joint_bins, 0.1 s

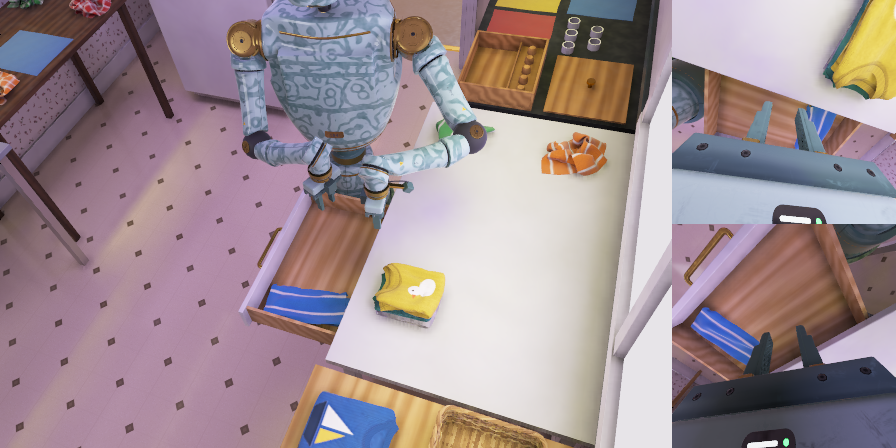R joints 33 2 -53 104 134 164 114, 349 -1 927, 0 0 -100, -81 58 0, 34. L joints 53 37 -62 108 102 -123 8, 421 169 950, 1 -1 -100, 100 -8 1, 34. Torso joints 408. Base. Camera 1438 368 2279, -59 -19 -79, -16 98 -11

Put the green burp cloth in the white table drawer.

128 128 128 129 128 128 128 79 128 128 128 128 128 128 129 78 128 126 128 138
